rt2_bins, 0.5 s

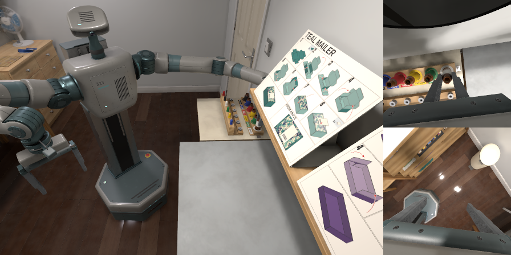R 436 -372 235, 0 0 -100, 0 -100 0, 128. L 657 588 83, 0 0 -100, 75 -66 0, 31. Base. Camera 1061 -334 856, -55 51 -66, 68 73 0

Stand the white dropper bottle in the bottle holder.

0 128 128 128 128 128 128 0 128 128 113 128 128 128 255 128 128 128
